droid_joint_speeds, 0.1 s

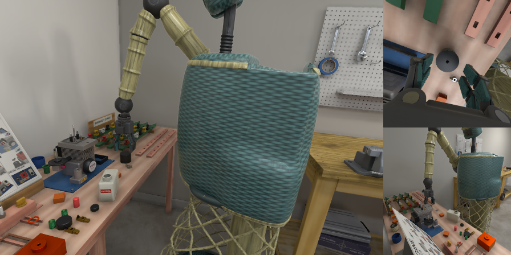R joints 141 -11 19 127 -18 -14 111, 542 -36 85, 1 -1 -100, -96 -29 0, 69. Torso joints 652. Base. Camera -151 749 529, 36 -88 -29, -91 -40 7

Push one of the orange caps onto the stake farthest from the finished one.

[0.00, 0.11, 0.21, 0.00, -0.60, -0.12, -0.81, 0.41, -0.003, 0.000, 0.000, 0.00]
